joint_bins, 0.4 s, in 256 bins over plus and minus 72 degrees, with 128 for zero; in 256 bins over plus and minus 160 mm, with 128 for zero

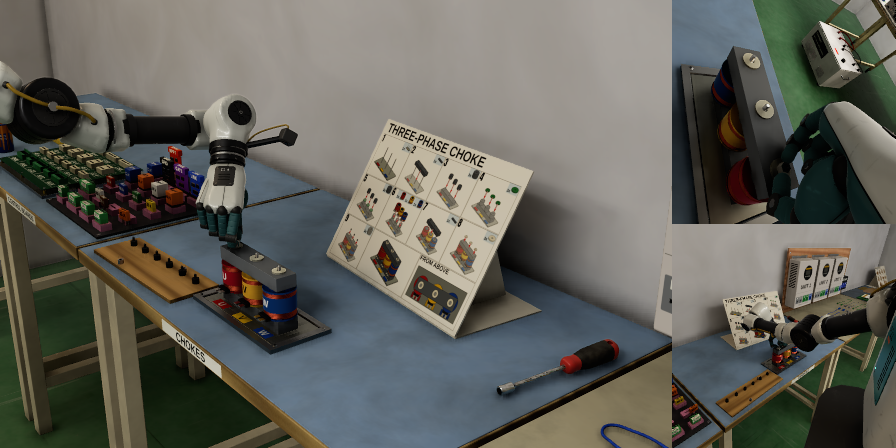R joints 44 26 34 -10 -105 128, 409 -563 102, 0 0 -100, -87 -49 0, 4, tips 17 33 106, 18 59 108, 7 45 63, -10 43 56, -22 42 51. Torso joints 447. Base. Camera -654 -1461 663, 78 51 -35, 54 -84 -1

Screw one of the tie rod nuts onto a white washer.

109 129 159 126 129 104 10 128 129 128 128 129 127 128 127 133 128 127 133 128 127 130 128 128 128 128
